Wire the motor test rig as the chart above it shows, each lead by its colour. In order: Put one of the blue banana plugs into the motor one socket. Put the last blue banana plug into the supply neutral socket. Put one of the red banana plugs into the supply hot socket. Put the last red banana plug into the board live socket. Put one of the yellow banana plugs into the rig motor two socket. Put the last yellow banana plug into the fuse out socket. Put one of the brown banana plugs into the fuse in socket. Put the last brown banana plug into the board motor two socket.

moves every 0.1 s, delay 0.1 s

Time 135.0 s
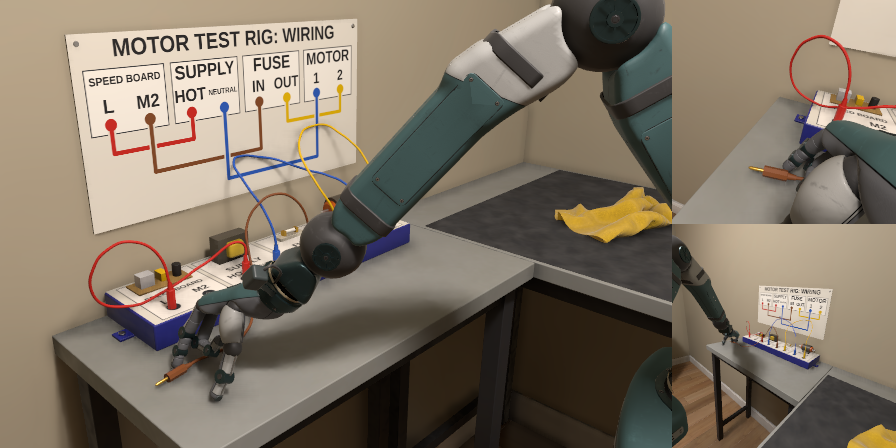C520 R459614415462585464431500573037t515512625i515583627m506544573e564510402

R498491505500501500500t503531489i503469490m500500497
R498493506t499476497i498521493m500500503
R498494507500501500500t499472493i498525486
R498495509500502501500t498476489i498522488
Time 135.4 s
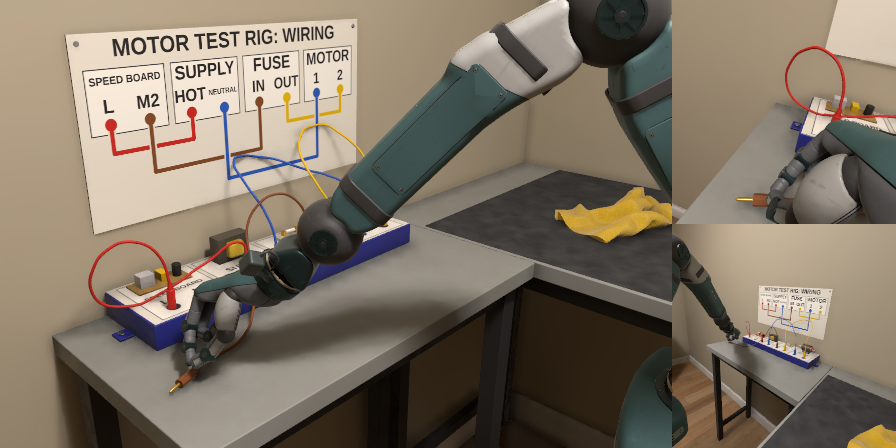C520 R458610417462585464432500573020t516523619i516571617m506544573e565510403

R498497510t500495487i500502490
R498500510500502500500t501508493i501493497
R499501507499502500500t501508497i501494499
Rt500505499i500495500
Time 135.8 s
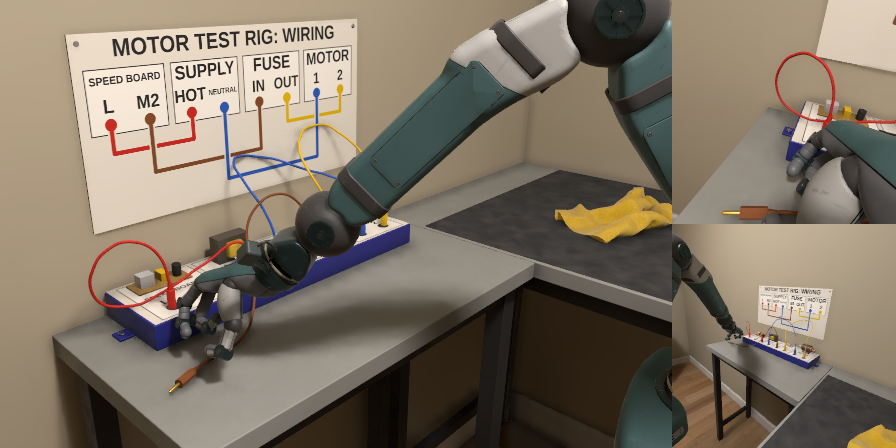C520 R457610421460585465434500575020t517522607i517571608m506544574e564510404

Ri500497500
R500500500
hold
Rt500501500i500497499m500500499
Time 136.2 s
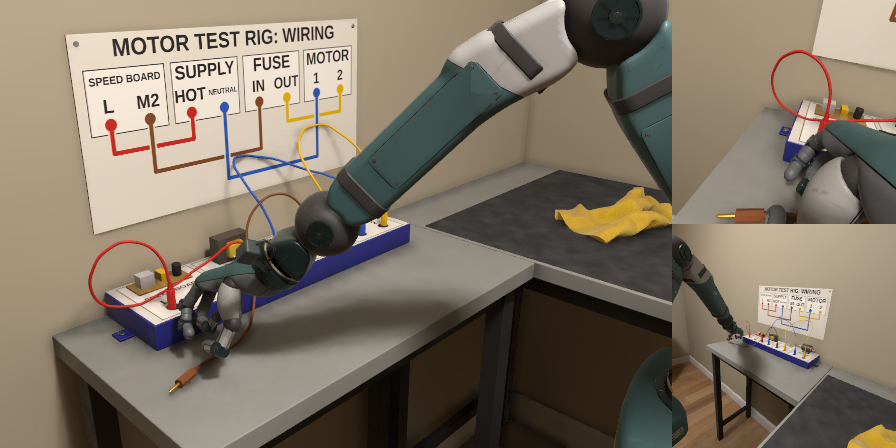C520 R457610421460585465435500576017t516524606i517568608m506544574e564510404

R499503497503496498500t500502500i500498500m500499500
R497507495505493495500t501504500
R496512492506491493500t501503499i501497499m500500499
R495515490506490494500t501503500i500499500m500501500
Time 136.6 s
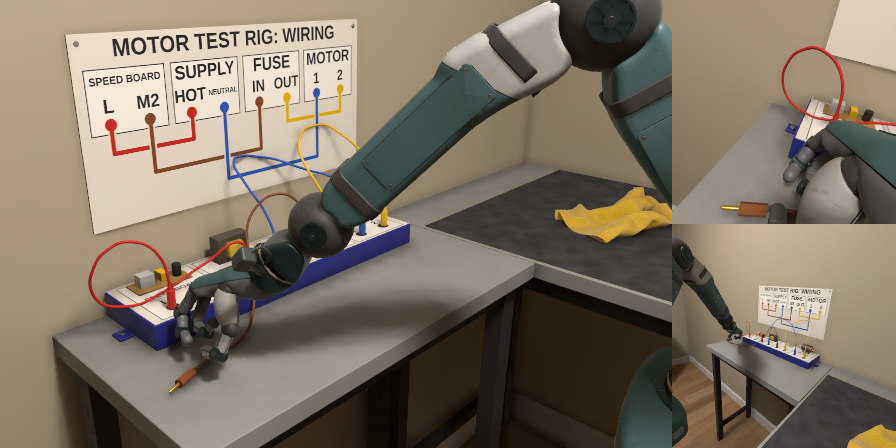C520 R456614419470590468427500568012t517527606i518565607m506543574e562512404

R496517491505492496500t500503499i500496499m500500499
R497516494t500501501i499501501m500500501
R499512497501498499500
R500508499i500502501
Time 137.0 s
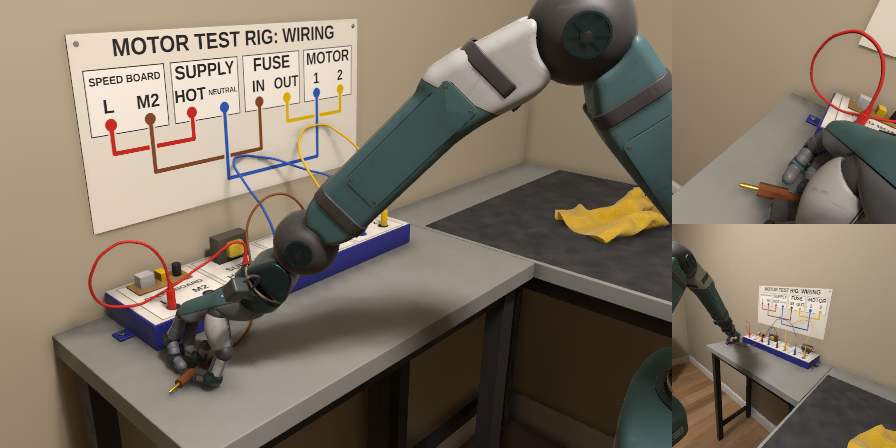C520 R455619417474592469423500564010t517529606i518565607m506543574e558514404

R501505499500500500500
Rt500503501i500496501
R500505500t500504501
Ri500495500
